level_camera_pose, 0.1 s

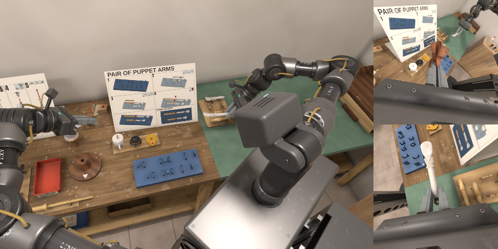R 229 878 730, -50 84 -20, -18 13 98, 14. L -295 697 535, 66 56 49, 69 -21 -69, 2. Base. Camera 1047, 4 80 60, 100 -5 0
R557720432450584480482513598014 L426674384566556549569479431002 B500500500

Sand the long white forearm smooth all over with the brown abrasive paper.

R534713424445580474486521597000 L427675384566556549569478431000
